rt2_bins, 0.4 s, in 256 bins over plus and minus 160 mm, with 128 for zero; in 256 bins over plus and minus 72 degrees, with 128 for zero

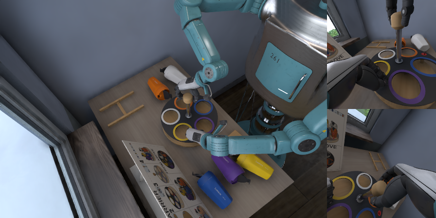R 450 -173 217, 0 0 -100, 55 -83 0, 52, tips 15 13 124, 21 80 125, 4 80 126. L 479 -70 82, -37 -34 -87, -66 75 -1, 0, tips 14 -38 124, 21 -48 125, 5 -47 123. Base. Camera 768 298 1015, -21 -51 -83, -83 54 -12

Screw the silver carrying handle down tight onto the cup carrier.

0 127 129 128 129 128 208 117 128 128 128 128 128 128 128 128 128 128 128 128 128 128 128 255 128 128 128 128 128 128 128 128 128 128 128 128
